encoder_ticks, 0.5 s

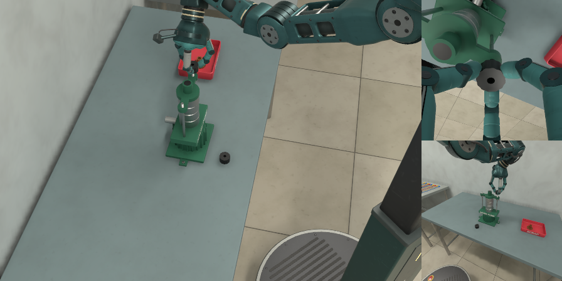R joints -13 49 48 39 -112 73, 562 181 275, 0 0 -100, 65 -76 0, 24, tips 0 -21 150, 17 10 150, -17 10 150. Torso joints 833. Base. Camera -369 773 1363, 50 -35 -79, -57 -82 0
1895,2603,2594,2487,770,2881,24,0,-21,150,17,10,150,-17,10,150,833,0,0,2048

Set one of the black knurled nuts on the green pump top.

1898,2603,2542,2474,811,2842,9,0,7,134,-17,-9,123,16,-10,124,833,0,0,2048
